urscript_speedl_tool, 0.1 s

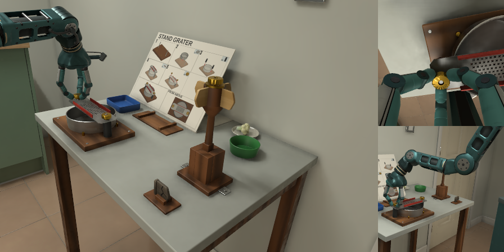R -348 320 885, 0 100 -1, 6 -1 -100, 21, tips 0 -18 152, 16 9 151, -17 10 152. Base. Camera 411, 3 42 91, 100 -7 0

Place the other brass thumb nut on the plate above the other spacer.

speedl(in_tool([-0.004, 0.000, -0.005, 0.03, 0.00, 0.80]), a=5)
rq_move(244)
set_thumb([0.000, 0.000, 0.000])
set_index([0.000, 0.000, 0.000])
set_middle([0.000, 0.000, 0.000])
set_base([0.000, 0.000, 0.00])
